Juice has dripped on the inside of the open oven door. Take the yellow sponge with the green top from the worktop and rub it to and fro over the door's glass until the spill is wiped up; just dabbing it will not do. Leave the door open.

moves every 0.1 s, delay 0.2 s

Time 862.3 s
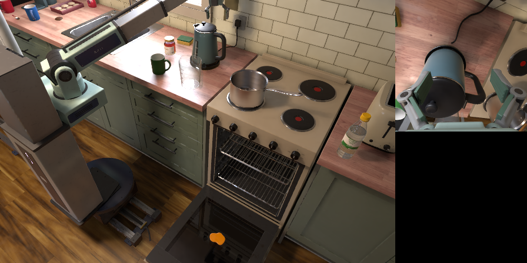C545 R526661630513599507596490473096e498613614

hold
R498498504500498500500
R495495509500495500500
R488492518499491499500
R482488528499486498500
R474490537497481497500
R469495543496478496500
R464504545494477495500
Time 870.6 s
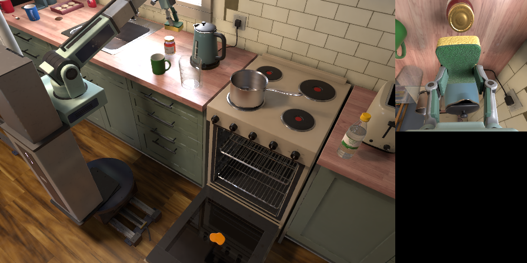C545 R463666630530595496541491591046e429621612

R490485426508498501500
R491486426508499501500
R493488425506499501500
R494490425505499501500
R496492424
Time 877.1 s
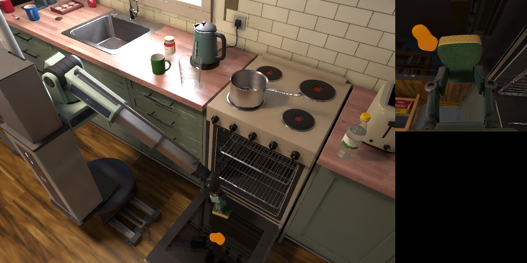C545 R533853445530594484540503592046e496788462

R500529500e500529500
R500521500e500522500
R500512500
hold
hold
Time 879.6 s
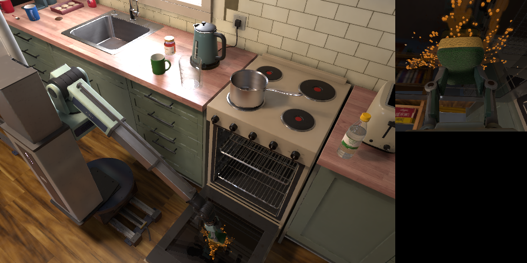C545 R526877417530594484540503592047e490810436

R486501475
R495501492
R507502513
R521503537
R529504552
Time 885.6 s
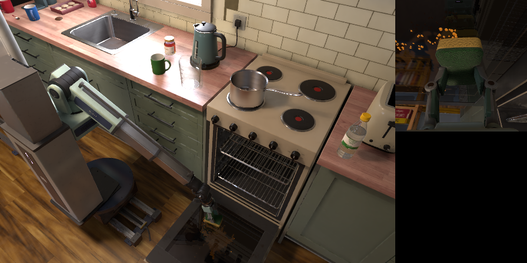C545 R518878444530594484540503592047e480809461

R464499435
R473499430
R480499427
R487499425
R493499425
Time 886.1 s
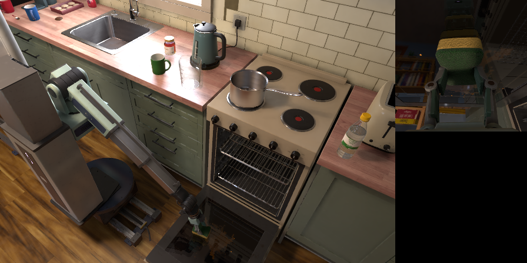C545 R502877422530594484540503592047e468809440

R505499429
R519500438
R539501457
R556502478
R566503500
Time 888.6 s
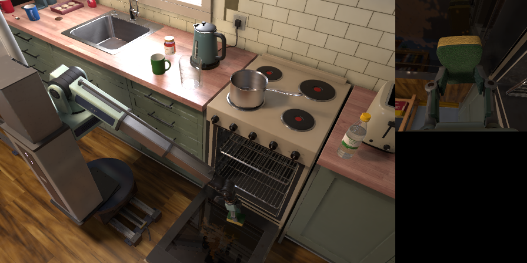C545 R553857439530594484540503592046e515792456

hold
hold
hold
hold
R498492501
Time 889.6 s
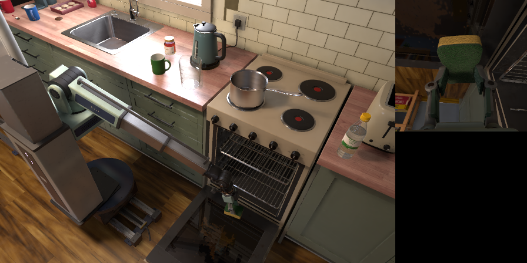C545 R548838440530594484540503592046e509772458

R482429512
R481427513501500499500
R481426513
R480426513501500499500
R480427514501500499500
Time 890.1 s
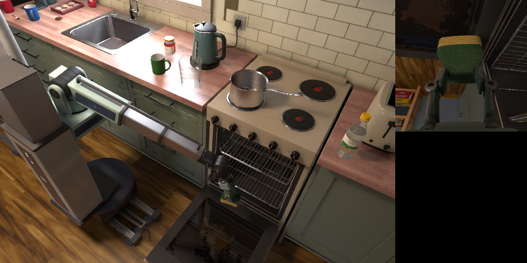C545 R542814445530594485540502592046e502753462

R480427514501500499500
R480427515501500499500
R480427515501500499500
R479428515501500499500
R479428516501500499500
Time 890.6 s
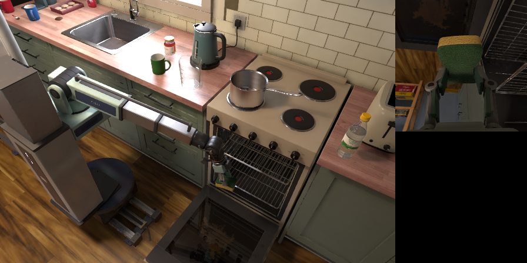C545 R533782450532594486540500592046e491722468

R478428517501500499500
R478429518501500499500
R477429519
R476430520502500500500
R476430521
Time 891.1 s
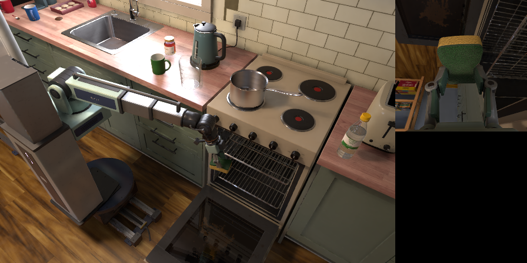C545 R525754457533594487540499592046e481697473

R475431522
R475432525501500500500
R474433527501500500500
R473434529
R472436531502500500500
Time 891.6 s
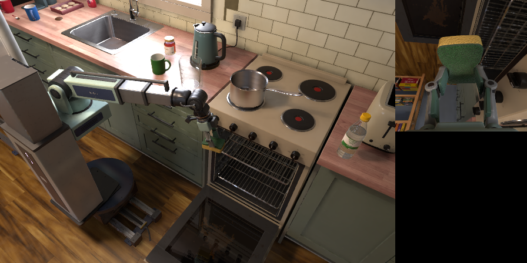C545 R515726466533594489540497592046e472674481

R471437534
R471439537502500501500
R470442540502499501500
R470444542503499501500
R469447546
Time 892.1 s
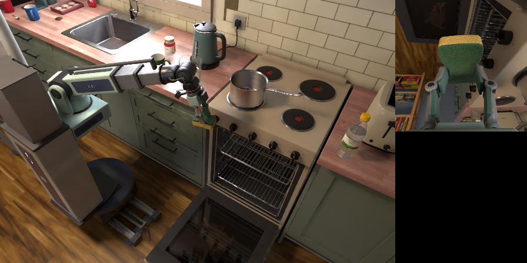C545 R504701479533594490540495592046e461653492

R469450549503500501500
R469453553503500501500
R469456555504500501500
R470460558504499500500
R470464561504499500500
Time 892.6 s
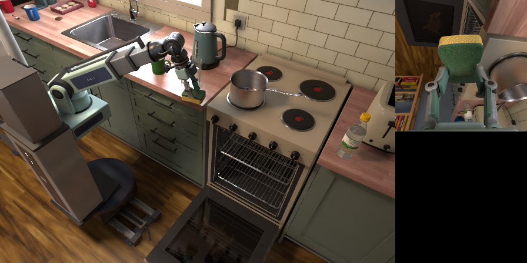C545 R492681497532595494540493592046e451637506

R471468564504499500500
R472471566505499501500
R473474568505499501500
R475477570505499501500
R476481571506500501500
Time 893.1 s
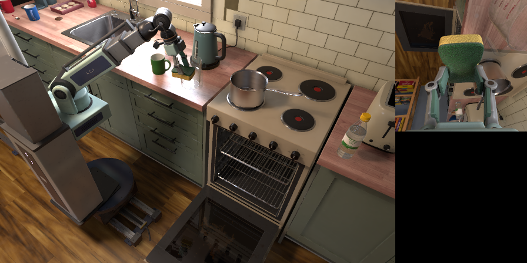C545 R481668519532595498539489591046e442628520

R477484573506500501500
R479487574506499501500
R481489575506499502500
R483492576506499502500
R485493576506499502500
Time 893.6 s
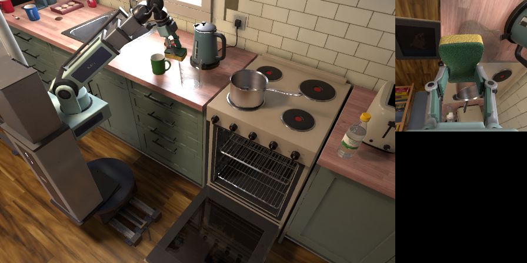C545 R471660550531595506538482591046e434621545

R486496577506499502500
R488498577505499502500
R490500578505499502500
R492502578505499501500
R494504578504500501500
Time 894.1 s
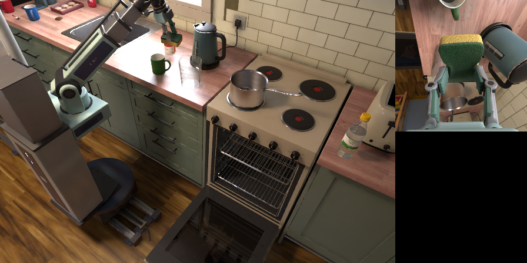C545 R465658576528595512538478590046e431619562

R496506578
R498508578501500501500
R500510577499500500500
R502512576497500499500
R505514576495501498500
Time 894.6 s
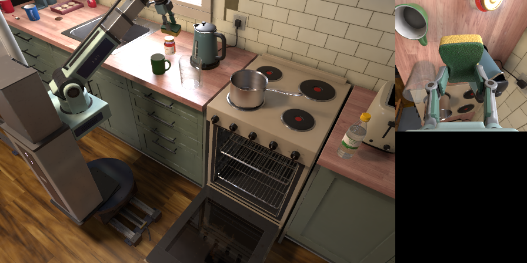C545 R463659610527595515538475589046e431620592

R507517575494501498500
R510521574493501498500
R512525571491501498500
R514529569490502498500
R516534566490502499500
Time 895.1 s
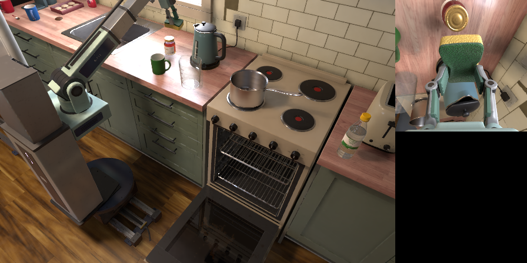C545 R465665636529595509539480590046e433623616

R518539563491502500500
R519546557491501500500
R519552551492501500500
R518559542493501499500
R516563533494501499500
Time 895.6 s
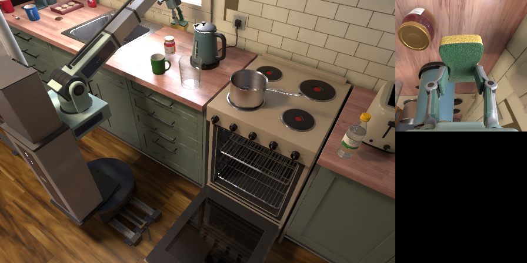C545 R472680664530595494541493591046e441637651

R513563523495501499500
R509559515
R505547509
R502534504
R501520502
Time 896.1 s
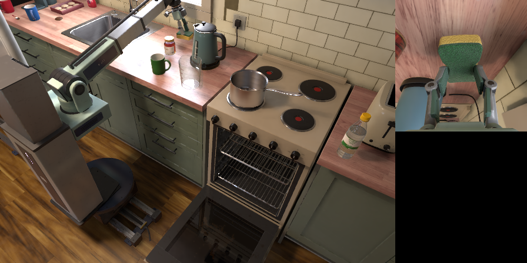C545 R477704675531594486542500591046e446658664

R500509501500500500500
hold
R500501500
hold
hold
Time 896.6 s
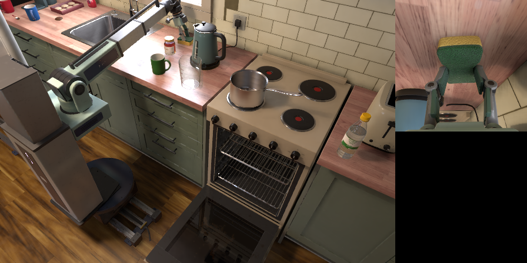C545 R478711676531594486542500591047e446662664

R500501500500500500527
hold
hold
R500500500
hold
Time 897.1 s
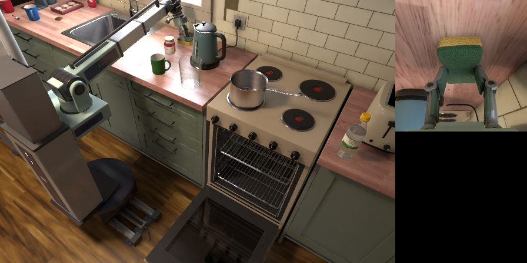C545 R478711676531594486542500591054e446662664

hold
R499495501500500500522
R496488502
R491475504
R486460506
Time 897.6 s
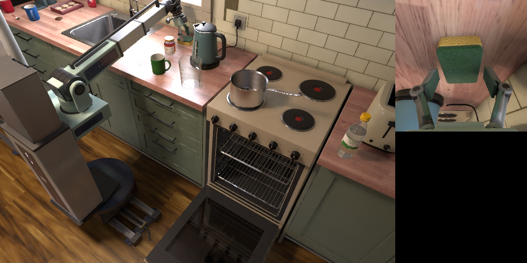C545 R478710676531594486542500591093e445661664

R483449508
R482444508
R484449508
R487460506
R491473504
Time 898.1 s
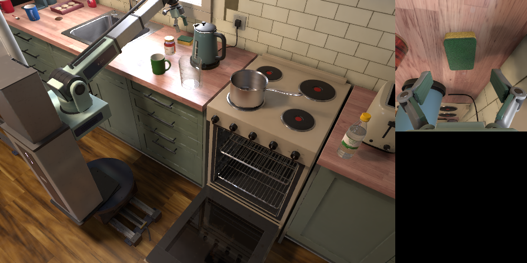C545 R472694679531594486542500591096e440645667

hold
hold
hold
hold
hold
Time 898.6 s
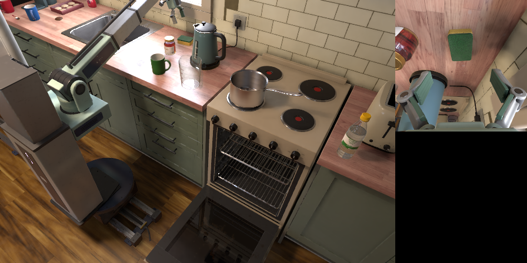C545 R469685680531594486542500591096e438639668

hold
hold
hold
hold
hold
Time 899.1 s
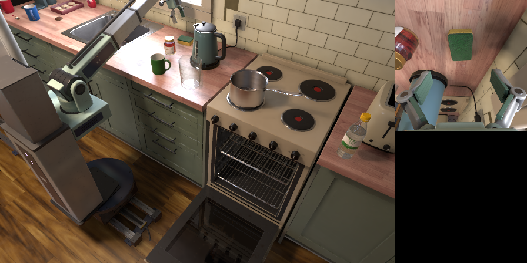C545 R469685680531594486542500591096e438639668

hold
hold
hold
hold
hold
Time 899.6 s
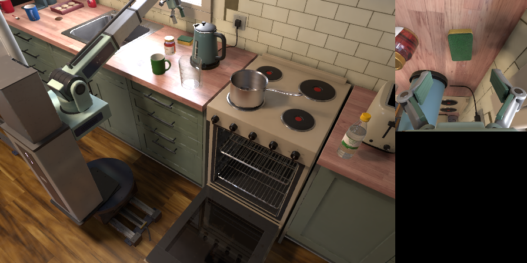C545 R469685680531594486542500591096e438639668

hold
hold
hold
hold
hold
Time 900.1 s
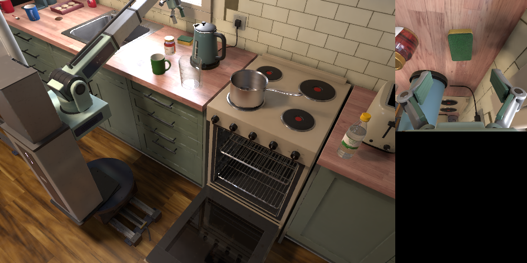C545 R469685680531594486542500591096e438639668

done
